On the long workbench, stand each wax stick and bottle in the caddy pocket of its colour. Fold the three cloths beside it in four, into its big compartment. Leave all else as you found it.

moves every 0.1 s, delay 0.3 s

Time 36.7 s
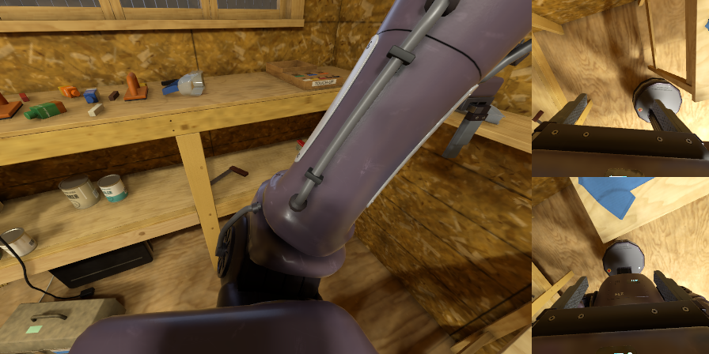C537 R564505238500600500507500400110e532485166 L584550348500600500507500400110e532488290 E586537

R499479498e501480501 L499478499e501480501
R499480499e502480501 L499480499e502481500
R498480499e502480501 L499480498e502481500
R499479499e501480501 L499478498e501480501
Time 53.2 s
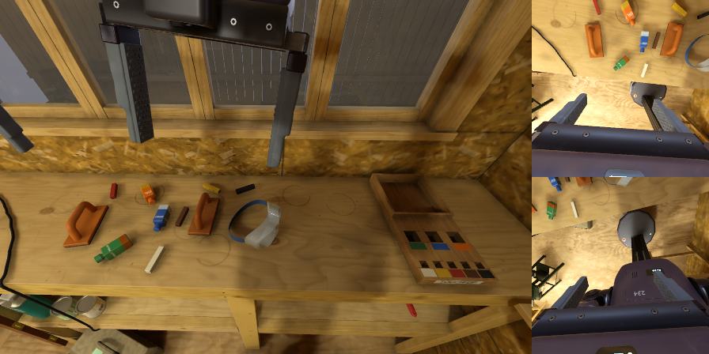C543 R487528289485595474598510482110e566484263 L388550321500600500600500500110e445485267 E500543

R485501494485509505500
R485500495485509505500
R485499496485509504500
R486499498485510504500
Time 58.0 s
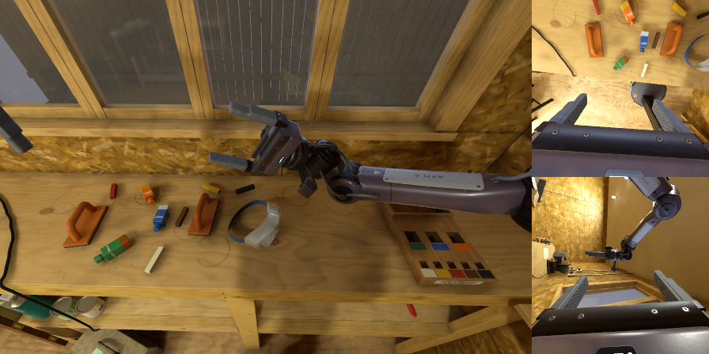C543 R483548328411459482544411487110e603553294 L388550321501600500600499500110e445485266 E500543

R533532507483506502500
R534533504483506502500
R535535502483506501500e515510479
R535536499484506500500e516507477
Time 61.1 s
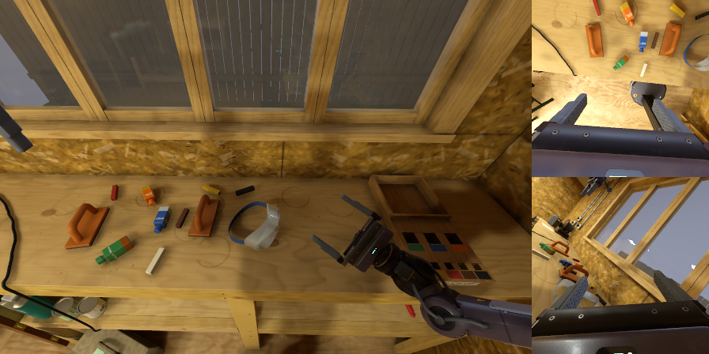C543 R537602326419472551554431548110e629566253 L388549321500600500600500500110e444486266 E500543

R499489499e499488504 L499489499e501488504
Re499497503
L500500499
R500499499
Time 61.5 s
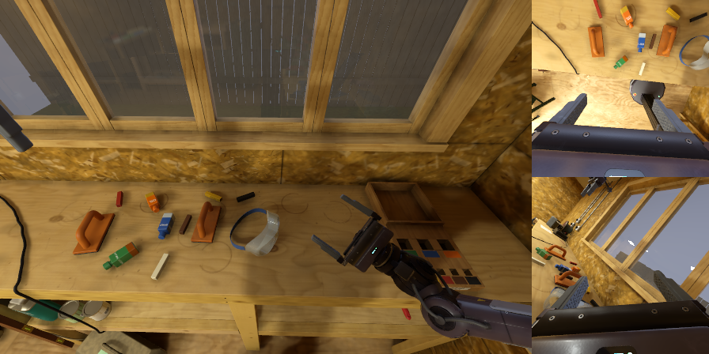C543 R537602326419472551554431548110e629566253 L388549322500600500600500500110e444486267 E500543

hold
hold
L498503500501499500500
L497509504501497500500
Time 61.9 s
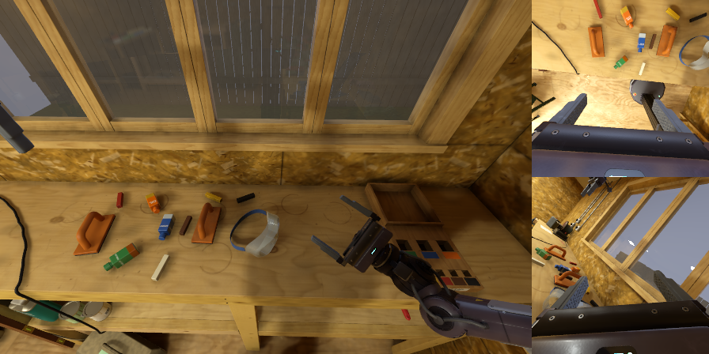C543 R537603326419472551554431548110e629565253 L388550321500600500600500500110e444485267 E500543

L495518508501493500500
L493527512502490499496
L488536515503487500500
L484542516504485501494
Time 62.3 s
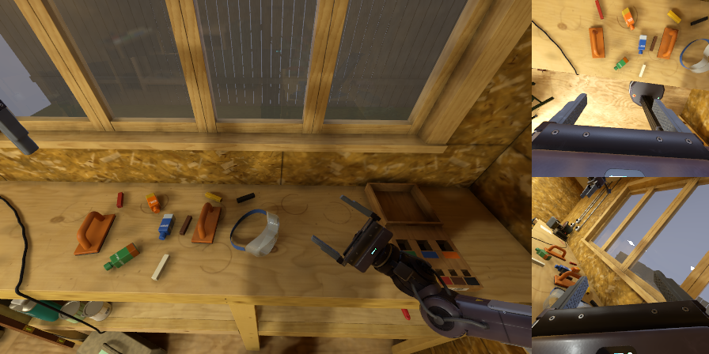C543 R537603326419472551554431548110e629565253 L388552323500600501600500504110e444486269 E500543

L480544514505485503500
L477545511505485505500
L473544508505485507500
L470543506506485508496
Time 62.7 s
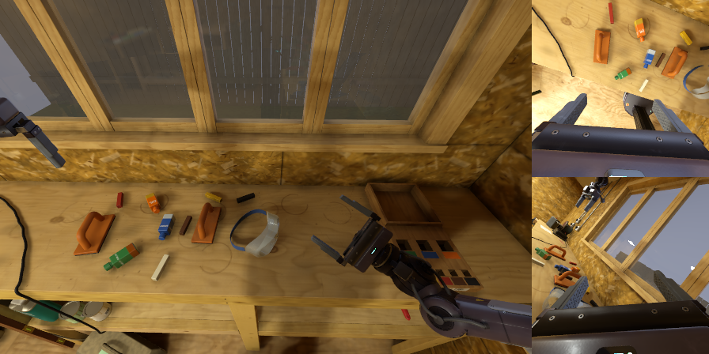C543 R537603326419472551554431548110e629565253 L382570330499600505597499524104e444492277 E500543

L467541503506486510500
L464539499507488511500
L461535496507490513500
L460531493507491515495
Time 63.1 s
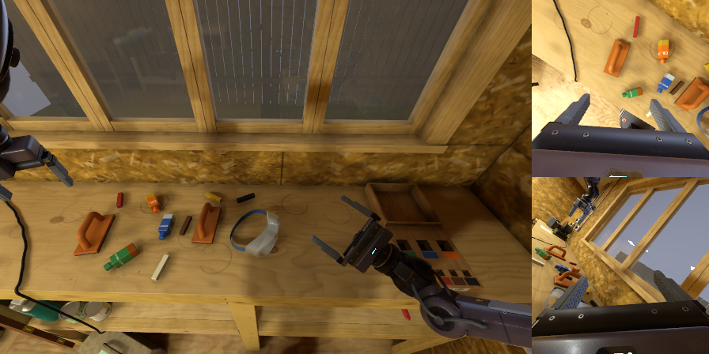C543 R537603326419472551554431548110e629565253 L370589334487598511589506546100e444501289 E500543

L460526491507493516500e499524515
L461521491507496517500e498522513
L463516490507499517500
L465511490507501517496e501528514
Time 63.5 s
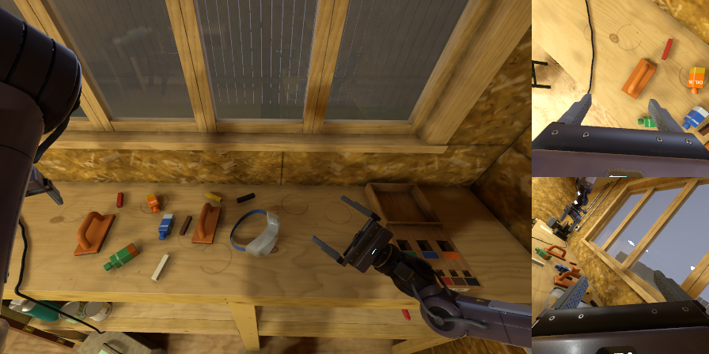C543 R537603326419472551554431548110e629565252 L353605332465592517578518560095e444512297 E500543

L469506492506504517500e506537516
L476502496506507516500e506535513
L482499498505510515500e504530509
L487497500504512514496e506532508
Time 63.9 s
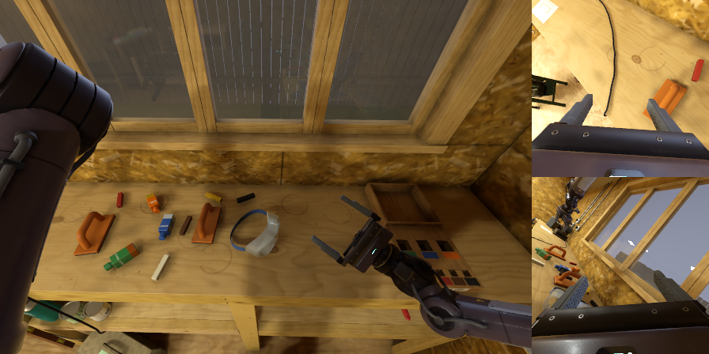C543 R537603326419472551554431548110e629565253 L336611329443578526571531563091e443523303 E500543

L494497502503513512500e508538508
L500497504502515510500e509540506
L506499506501516508500e509539503
L511500507500516507496e511539501
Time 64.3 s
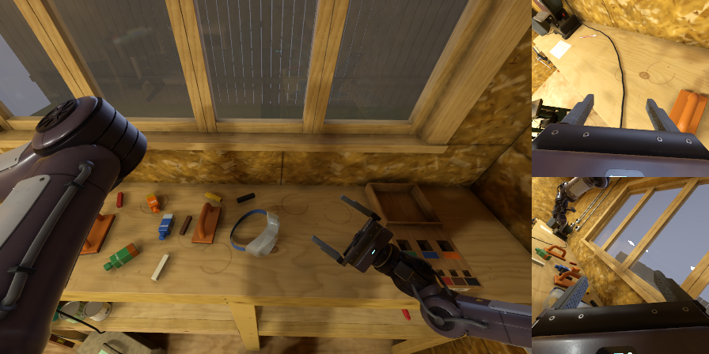C543 R537603326419472551554431548110e629565252 L329611329433562541573543554087e446537308 E500543

L516501508499517505500e510540498
L520504507498518503500e508542496
L523506506497518502500e508545493
L526508506496518501496e507549488
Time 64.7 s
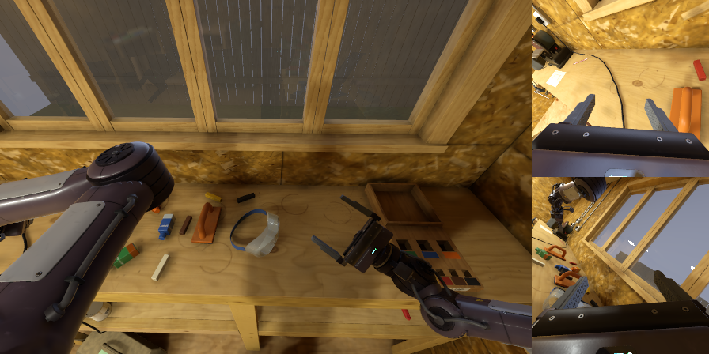C543 R537603326419472551554431548110e629565252 L333611332438554557578552535083e450555309 E500543

L529510504495518500500e505553483
L531511502495517499500e501558475
L532512500494517498500e496564465
L533513498493516497495e491564455
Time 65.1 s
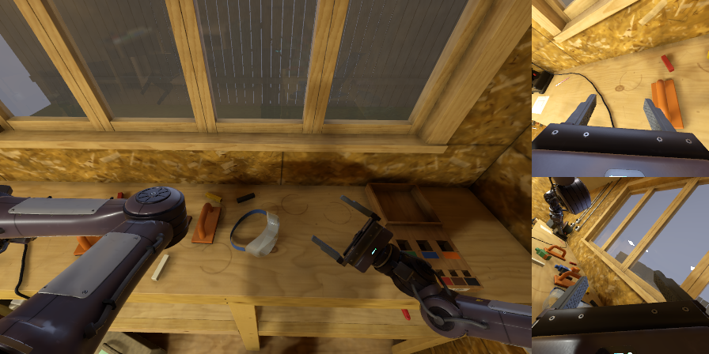C543 R537603326419472551554431548110e629565253 L344614335455557569583555509079e453575306 E500543

L534514496492516497500e488557449
L535515494492516496500e486547448
L536515491491515496500e485536452
L536514490491515496496
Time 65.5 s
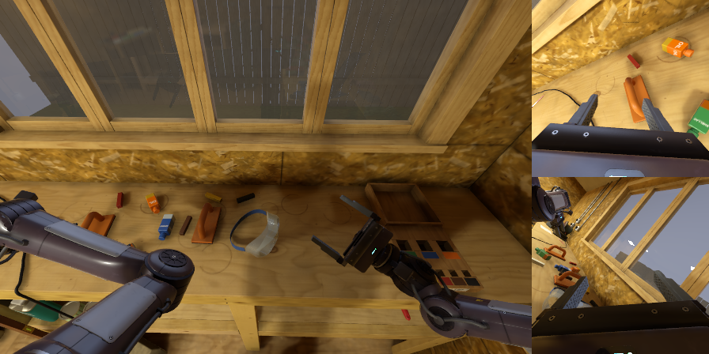C543 R537603326419472551554431548110e629565253 L359620336474565571584552483074e452603290 E500543

L536512489490515496500
L535510489490514497500
L531507490492512498500
L525503492494510499496
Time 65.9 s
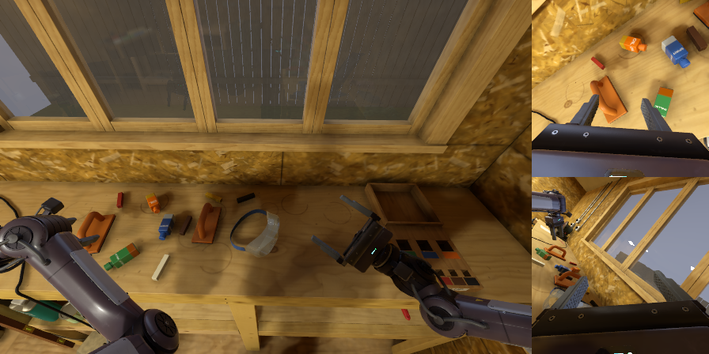C543 R537603326419472551554431548110e629565253 L376627333495576565579543456070e446621268 E500543

L517501495495507499500
L510500497497504499500e491502493
L504499498499502500500
hold
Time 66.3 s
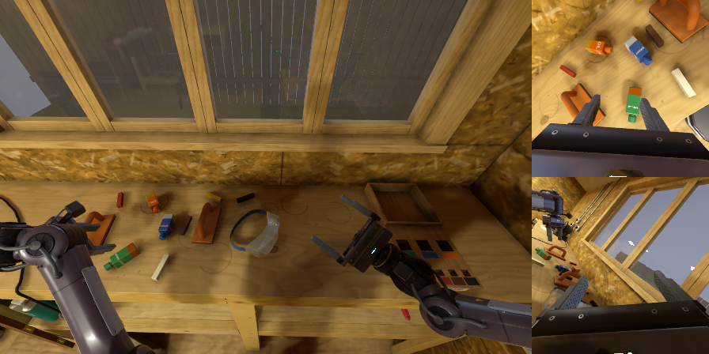C543 R537603326419472551554431548110e629565253 L389630329507584554571534438066e442626254 E500543

hold
hold
hold
hold
L499500498
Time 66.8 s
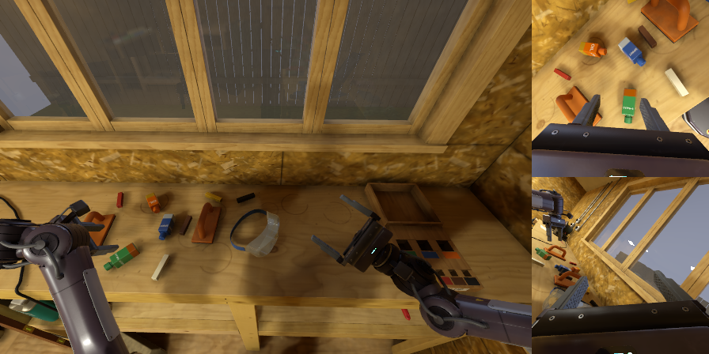C543 R537603326419472551554431548110e629565253 L391630329509585552569533436066e439626252 E500543

L498499498
hold
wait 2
L500502499499500499494
L499506499497500498500
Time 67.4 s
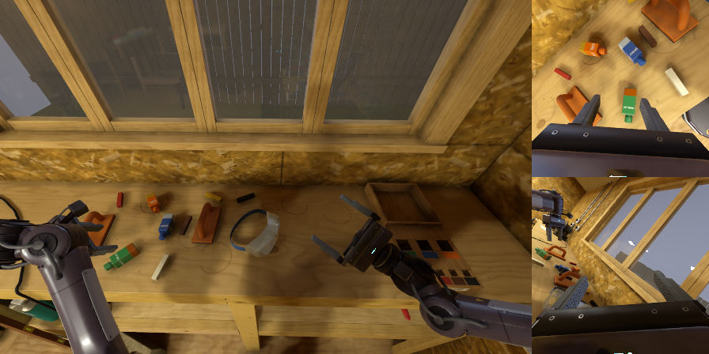C543 R537603326419472551554431548110e629565253 L391630329509585552569533436066e439626252 E500543

L498512499494500497500
L498517499491500495500
L499522500489500493500
L499526501487500493500
L500527501488500494500
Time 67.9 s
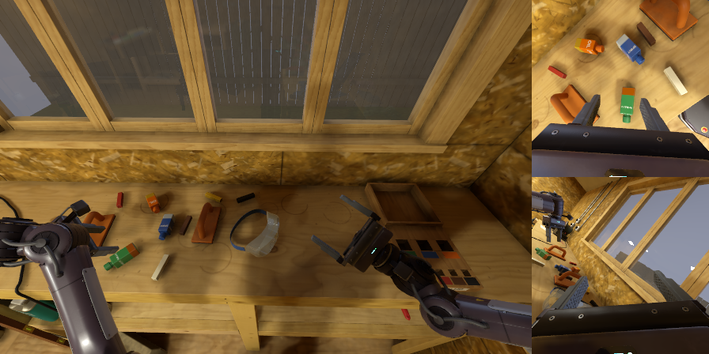C543 R537603326419472551554431548110e629565253 L390633329511587548570527434064e437626252 E500543

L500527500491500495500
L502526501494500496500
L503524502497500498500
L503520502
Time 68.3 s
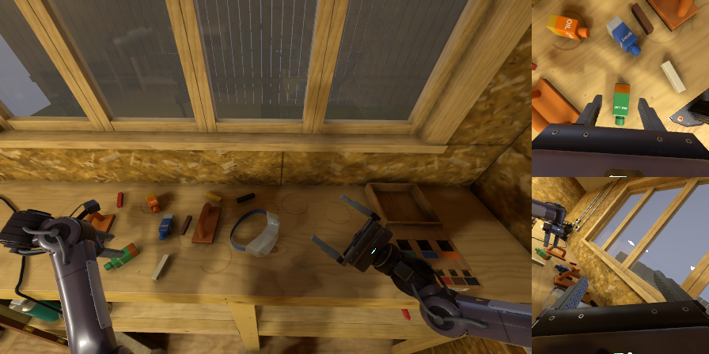C543 R537603326419472551554431548110e629565253 L390644329520593531572508431060e432625254 E500543

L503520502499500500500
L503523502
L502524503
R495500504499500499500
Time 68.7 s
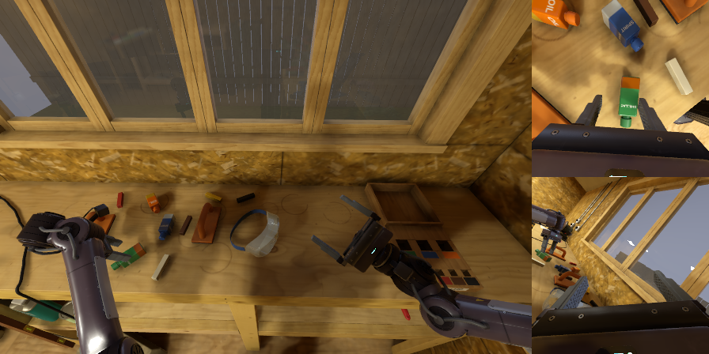C543 R537603326419472551554431548110e628565254 L390652331524594526572501431060e433624258 E500543

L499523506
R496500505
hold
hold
